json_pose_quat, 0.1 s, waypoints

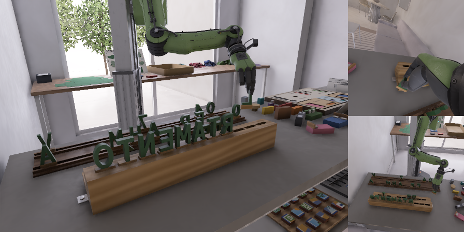R 434 -523 152, 16 -9 -98, -3 -100 9, 1, tips 15 36 124, 16 60 125, 6 44 72, -10 40 64. Base. Camera 181 -1282 321, -2 95 -32, 100 2 -3
{"arm": {"position": [0.434, -0.523, 0.152], "rotation": [0.044, 0.996, -0.013, 0.079], "gripper": 0.001, "thumb": [0.015, 0.036, 0.124], "index": [0.016, 0.060, 0.125], "middle": [0.006, 0.044, 0.072], "ring": [-0.010, 0.040, 0.064]}, "base": [0.000, 0.000, 0.000]}

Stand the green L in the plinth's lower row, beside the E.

{"arm": {"position": [0.435, -0.523, 0.152], "rotation": [0.039, 0.996, -0.012, 0.080], "gripper": 0.000, "thumb": [0.015, 0.038, 0.124], "index": [0.015, 0.058, 0.125]}, "base": [0.005, 0.000, -0.154]}
